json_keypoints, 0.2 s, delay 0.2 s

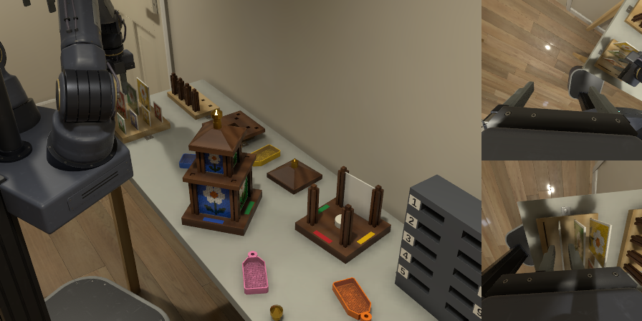R 428 120 95, 0 0 -100, 92 -39 0, 26. L 401 384 334, 0 0 -100, 0 -100 0, 110. Base. Camera -635 -1119 885, 67 49 -56, 57 -82 -4
{"right": {"points": [428.4, 120.2, 215.3, 407.0, 129.2, 95.3, 449.2, 111.5, 95.2]}, "left": {"points": [400.9, 383.8, 453.7, 400.6, 318.7, 333.8, 400.6, 448.7, 333.7]}, "base": [0.0, 0.0, 0.000]}

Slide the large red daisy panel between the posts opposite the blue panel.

{"right": {"points": [428.4, 120.0, 215.5, 419.0, 124.1, 95.6, 437.5, 116.4, 95.5]}, "left": {"points": [400.9, 383.9, 453.7, 400.6, 318.8, 333.8, 400.6, 448.8, 333.7]}}
